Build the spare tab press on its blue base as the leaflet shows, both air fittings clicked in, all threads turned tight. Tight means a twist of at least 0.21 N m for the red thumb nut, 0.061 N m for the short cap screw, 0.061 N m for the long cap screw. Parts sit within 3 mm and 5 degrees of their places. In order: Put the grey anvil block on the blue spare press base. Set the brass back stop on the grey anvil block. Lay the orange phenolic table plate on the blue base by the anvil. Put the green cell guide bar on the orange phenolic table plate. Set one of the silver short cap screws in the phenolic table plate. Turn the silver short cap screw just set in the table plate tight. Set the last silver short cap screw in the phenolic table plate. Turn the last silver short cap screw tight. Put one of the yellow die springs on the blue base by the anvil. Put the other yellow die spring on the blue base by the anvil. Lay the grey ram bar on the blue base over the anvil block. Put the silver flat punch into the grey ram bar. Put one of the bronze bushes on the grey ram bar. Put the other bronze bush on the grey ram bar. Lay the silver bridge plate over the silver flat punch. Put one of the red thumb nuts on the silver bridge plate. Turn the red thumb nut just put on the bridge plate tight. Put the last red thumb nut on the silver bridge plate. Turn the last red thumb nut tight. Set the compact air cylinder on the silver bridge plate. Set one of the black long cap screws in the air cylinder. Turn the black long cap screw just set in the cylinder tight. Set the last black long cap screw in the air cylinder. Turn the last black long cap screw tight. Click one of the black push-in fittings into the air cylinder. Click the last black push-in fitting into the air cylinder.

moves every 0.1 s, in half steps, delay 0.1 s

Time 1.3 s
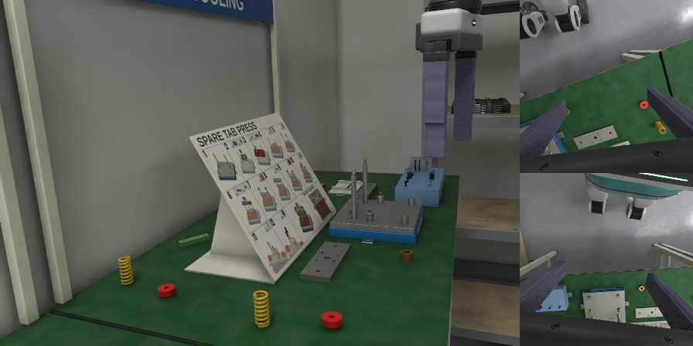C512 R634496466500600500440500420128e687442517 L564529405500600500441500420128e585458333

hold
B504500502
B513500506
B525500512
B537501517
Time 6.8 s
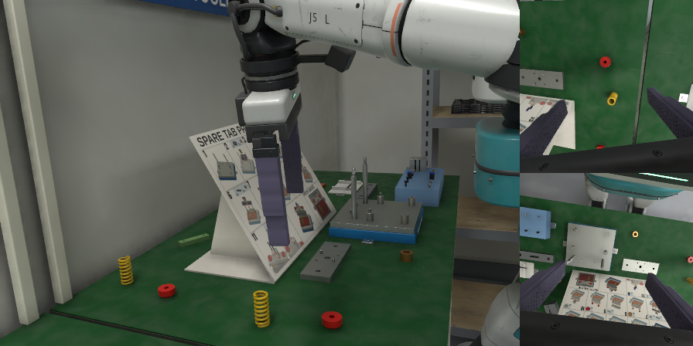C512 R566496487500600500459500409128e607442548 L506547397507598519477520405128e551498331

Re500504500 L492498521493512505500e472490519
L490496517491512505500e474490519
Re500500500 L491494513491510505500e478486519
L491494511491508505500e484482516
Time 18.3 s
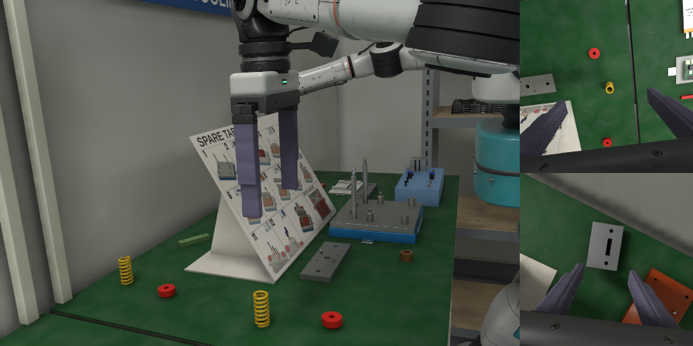C512 R500577577480598502512500599071e585495558 L502543403500600500460500408128e540490340

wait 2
R502500504 B500500501
R505500505 L502500496 B500500504
R507500507500502500500 L503500492500498500500 B500500507
R507500507 L503500490 B500500510
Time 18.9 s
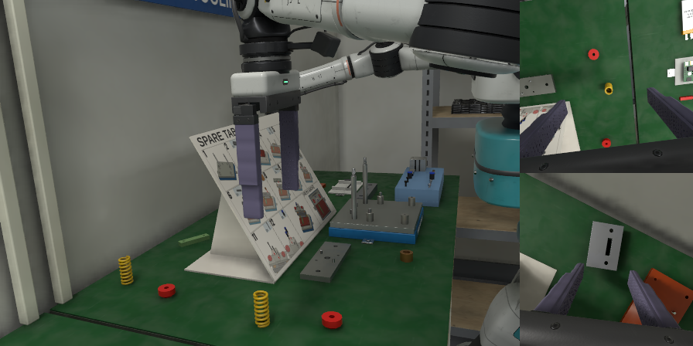C512 R500577576480598502511500599071e585495559 L502543402500600500461500408128e541491339

R511500511500502500500 L503500490500498500500 B500500513
R516500516500504500500 L505500489500498500500 B500500516
R523500521500506500500 L505500489500496500500 B500500518
R525498525500506500500 L503500492 B500500519
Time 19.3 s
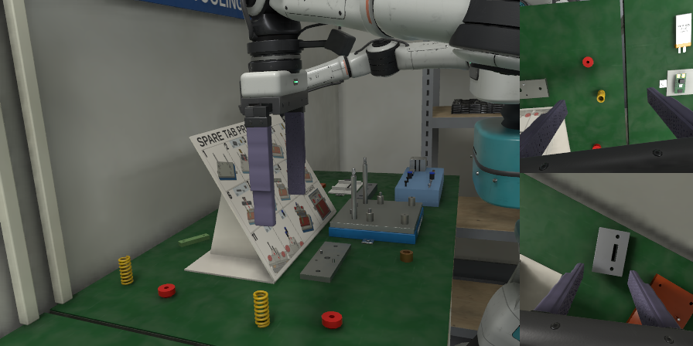C512 R497577574480598502509500600071e583495560 L505543394500600500466500406128e547491334

R530498531500506500500 L503500494 B500500520
R532500534500506500500 L503500494 B500500521
R534500534500508500500 L503500494500498500500 B500500522
R537500536500508500500 L502500496 B500500523
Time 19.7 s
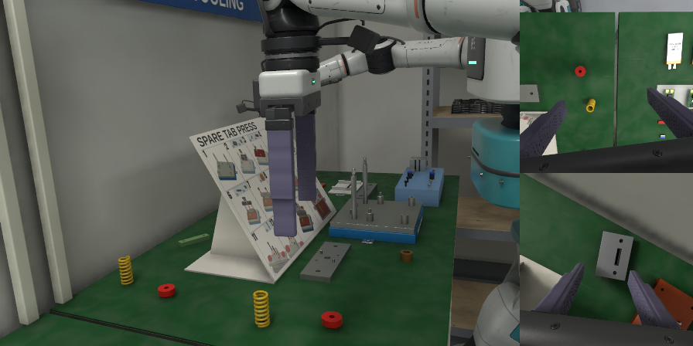C512 R496577572479598501508500600071e582493562 L509543385500600500473500404128e555491328

R539500538500508500500 B500500523
R539502538500508500500 B500500522
R537500538500508500500 B500500520
R537500538500508498500 L498500502 B500500518
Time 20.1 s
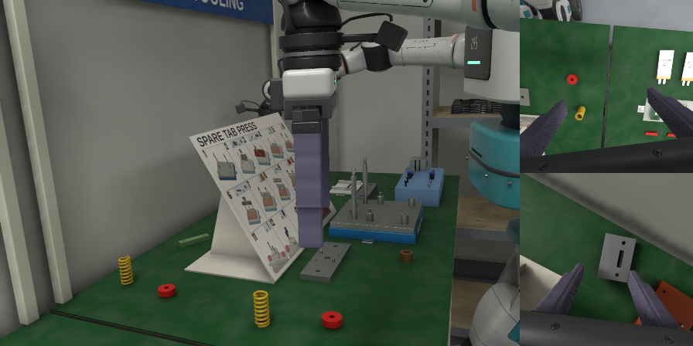C512 R495577572479598502507500600071e581491566 L514543376500600500481500402128e564491323

R537500536500508498500 L497500506500502500500 B500500517
R534500534500508500500 L497500506 B500500515
R530500529500508500500 L497500506500502500500 B500500512
R525500525500506500500 L495500509500502500500 B500500509
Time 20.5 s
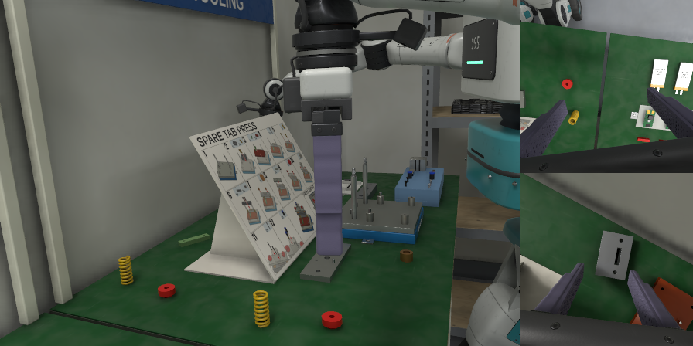C512 R496577573479598502509500600071e582490569 L517543372500600500485500401128e570491320

R521500522500504500500 L493500511500502500500 B500500507
R516500518 L493500511500502500500
R514500512500502500500 L493500509500502500500
R511500511500504500500 L493500509500502500500
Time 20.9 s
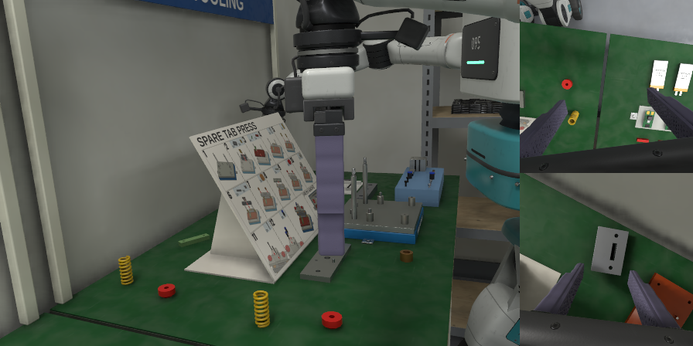C512 R498577575479598502510500600071e584490571 L517543372500600501485500401128e570491320

R507500507 L497500506500502500500
R505500505 L498500504
hold
R500500500
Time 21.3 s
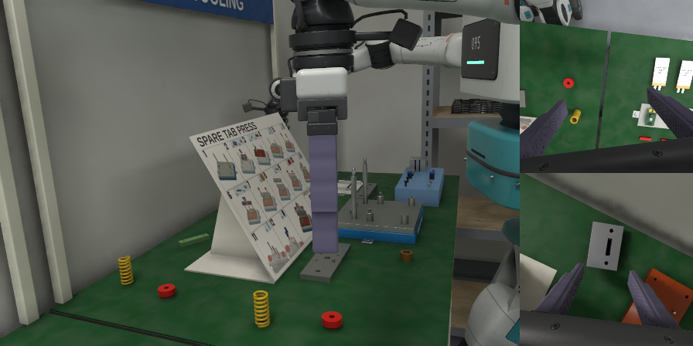C512 R500577577479598503512500599071e586490572 L516543373500600500484500401128e568491321

hold
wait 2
R492504499
R480508498
R468514498
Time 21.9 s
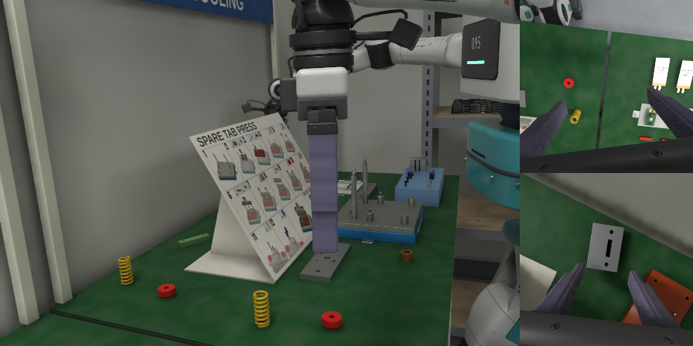C512 R499578577479598502512500599071e585490572 L516543373500600500484500401128e568491321

R461518497500502500500
R461520497
R464522498
R476526501
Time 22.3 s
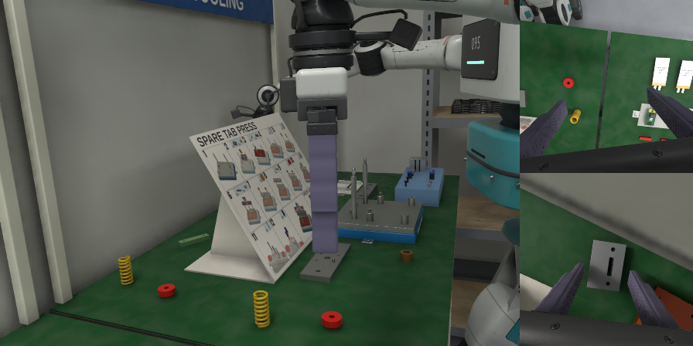C512 R491582576480598502512500599071e577494566 L516543373500600500484500401128e568491321

R488528501
R496522500
R498516498
R500510500
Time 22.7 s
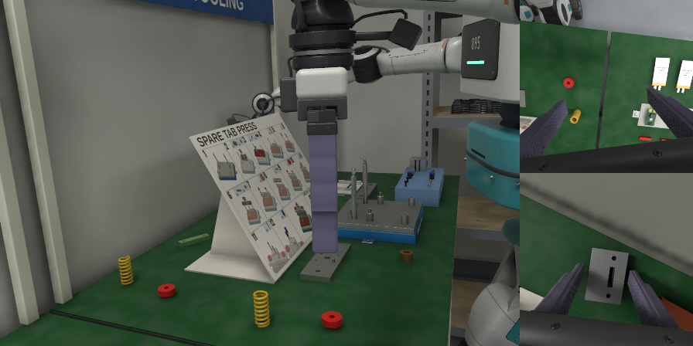C512 R488587576479598502512500599071e573498562 L516543373500600500484500401128e568491321

hold
R500500502500502500500
hold
R500500500500500500460
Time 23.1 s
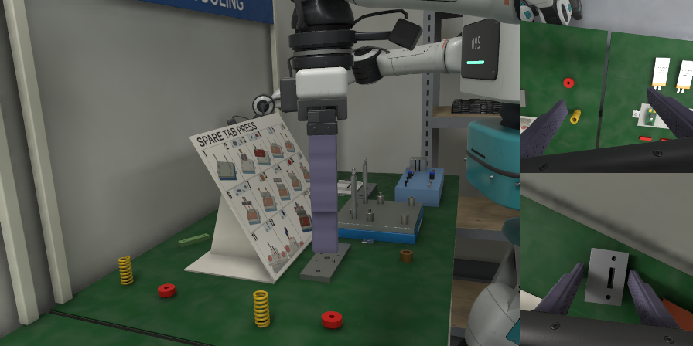C512 R488588576479598503513500599071e573499562 L516543373500600500484500401128e568491321

R500500498500500500460
R500500500500500500460
hold
R500500500500500500460
R500500498500500500490
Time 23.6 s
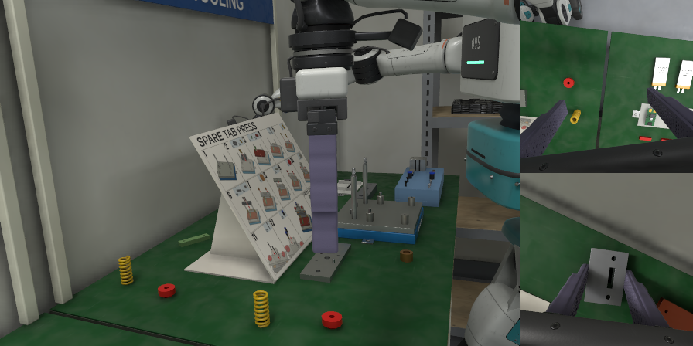C512 R488588576479598503513500599054e573499562 L516543373500600500484500401128e568491321

R500498498500500500490
R500486498500500500490
R502468498
R502432496500498500500
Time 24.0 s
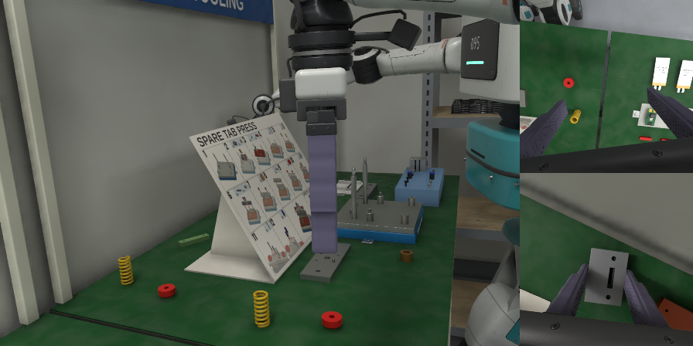C512 R488587576480598503513500599054e573499562 L516543373500600500484500401128e568491321

R503400494500496502500
R507376491500494502500
R513368488500492500500
R516368482500492500500
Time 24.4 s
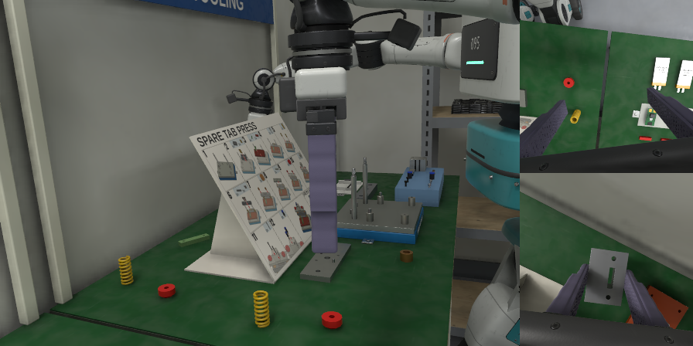C512 R490566574480598502509500600054e577489566 L516543373500600500484500401128e568491321

R521374475500488500500e525440507
R528378468500484498500e529444505
R536380461500480498500e531450506
R539382457500478500500e531454506
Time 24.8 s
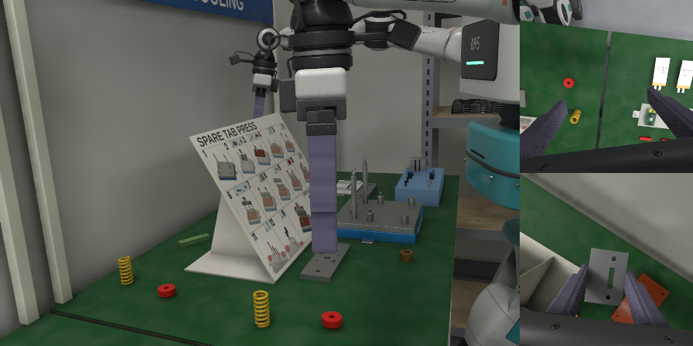C512 R495541569481598501499499600054e582477567 L516543373500600500484500401128e568491321

R543386455500476498500e531456502
R552404445500470498500e533462504
R559424437500466498500
R574452425500460498500
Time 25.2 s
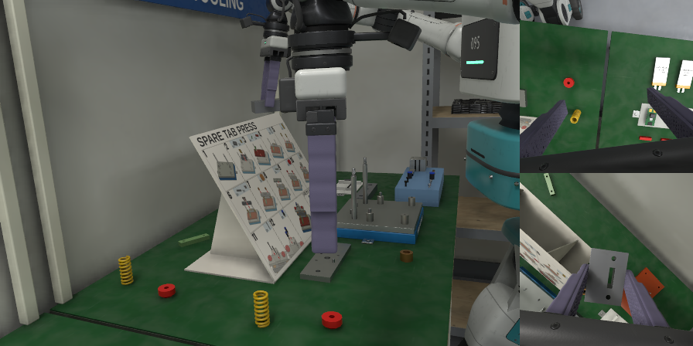C512 R506520558482598497479499598054e590468569 L516544373500600500484500401128e568491321

R583474416498454498500
R584498413498452498500
R582514414498452498500
R577536418496456498500e535518520
